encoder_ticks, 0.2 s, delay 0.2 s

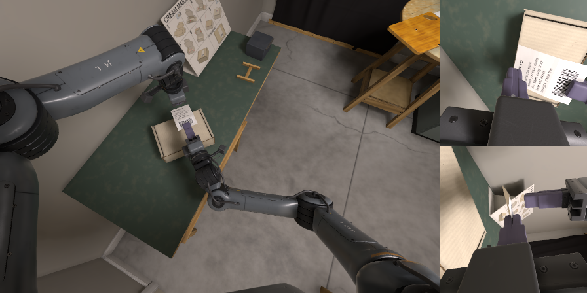R joints 27 12 -80 91 57 -24 -71, 551 70 174, 96 27 -3, 3 1 100, 0. L joints 102 8 -117 65 -67 8 74, 645 92 208, 23 6 -97, -94 -25 -24, 0. Torso joints 638. Base. Head -8 68. Camera 217 -8 767, 37 -5 -93, -14 -99 0
2358,2179,1142,3079,2693,1772,1244,0,3204,2137,716,2789,1283,2135,2893,0,638,0,0,2048,1957,2822

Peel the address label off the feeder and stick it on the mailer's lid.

2332,2158,1138,2978,2683,1842,1303,0,3145,2126,702,2757,1322,2103,2884,0,639,0,0,2048,1957,2822
